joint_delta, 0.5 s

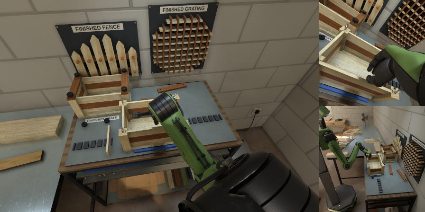R joints 10 19 132 -111 35, 451 -266 1058, 1 2 -100, 84 -55 -1, 10, tips 16 36 123, 23 61 125, 6 61 125, -10 40 65. Torso joints 822. Base. Head -35 47. Camera 116 -46 1577, 56 -39 -73, -58 -82 0

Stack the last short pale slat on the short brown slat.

R484559499481714505t500495500i500501501m500501500r500500502 B500500500
